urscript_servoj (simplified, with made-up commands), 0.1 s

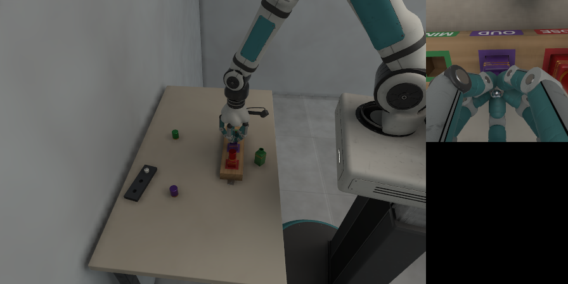R joints 9 33 124 -1 23 -53, 474 -67 91, 1 -1 -100, 71 70 0, 9, tips 0 -12 146, 11 -4 145, 7 10 146, -8 11 145, -12 -4 146. Torso joints 804. Base. Camera 322 670 771, 22 -69 -68, -96 -29 -2
servoj([0.1578, 0.5678, 2.1674, -0.0193, 0.3988, -0.9186])
rq_move(240)
set_thumb([0.000, -0.012, 0.146])
set_index([0.011, -0.004, 0.145])
set_middle([0.007, 0.010, 0.146])
set_ring([-0.008, 0.011, 0.145])
set_little([-0.012, -0.004, 0.146])
set_torso([0.804])
set_base([0.000, 0.000, 0.0000])

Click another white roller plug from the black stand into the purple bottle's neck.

servoj([0.1575, 0.5562, 2.1720, -0.0144, 0.4116, -0.9229])
rq_move(225)
set_thumb([0.000, 0.012, 0.129])
set_index([-0.021, 0.007, 0.118])
set_middle([-0.012, -0.017, 0.119])
set_ring([0.012, -0.016, 0.119])
set_little([0.022, 0.007, 0.117])
set_torso([0.803])
set_base([0.000, 0.000, 0.0001])
